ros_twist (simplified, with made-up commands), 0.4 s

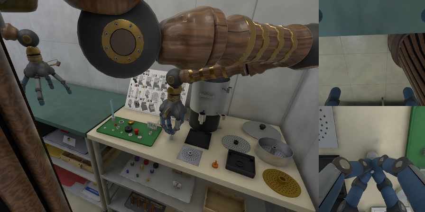R 493 -212 57, 1 0 -100, 71 70 0, 2, tips 0 -10 179, 11 0 179, 0 11 179, -10 0 179. L 354 475 188, 1 0 -100, 68 -74 0, 195, tips 0 110 179, 110 0 179, 0 -110 179, -110 0 179. Base. Camera -147 -403 548, 82 34 -46, 39 -92 2

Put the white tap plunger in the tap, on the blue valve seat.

right_twist: {linear: {x: 0.002, y: -0.004, z: 0.044}, angular: {x: 0.00, y: 0.00, z: 0.00}}
right_gripper: {position: 0.000}
right_thumb: {thumb_x: 0.000, thumb_y: 0.003, thumb_z: -0.001}
right_index: {index_x: -0.005, index_y: 0.000, index_z: -0.002}
right_middle: {middle_x: 0.000, middle_y: -0.004, middle_z: -0.002}
right_ring: {ring_x: 0.005, ring_y: 0.002, ring_z: -0.001}
left_twist: {linear: {x: 0.000, y: 0.000, z: 0.000}, angular: {x: 0.00, y: 0.00, z: 0.00}}
left_gripper: {position: 0.195}
left_thumb: {thumb_x: 0.000, thumb_y: 0.000, thumb_z: 0.000}
left_index: {index_x: 0.000, index_y: 0.000, index_z: 0.000}
left_middle: {middle_x: 0.000, middle_y: 0.000, middle_z: 0.000}
left_ring: {ring_x: 0.000, ring_y: 0.000, ring_z: 0.000}
cmd_vel: {linear: {x: 0.000, y: 0.000}, angular: {z: 0.000}}
